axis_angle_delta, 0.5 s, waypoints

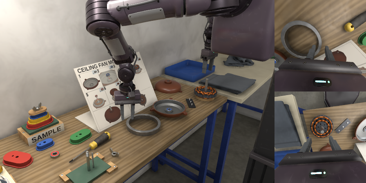R 360 -362 167, 0 0 -100, 0 100 0, 61. L 434 196 59, 0 0 -100, 59 81 0, 33. Base. Camera -215 796 577, 64 -65 -41, -71 -70 1

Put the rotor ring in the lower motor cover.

right position: 0.0 0.0 0.0; rotation: 0.73 0.68 -0.01 0.1
left position: -0.1 0.0 -4.3
base: 0.0 0.0 0.0
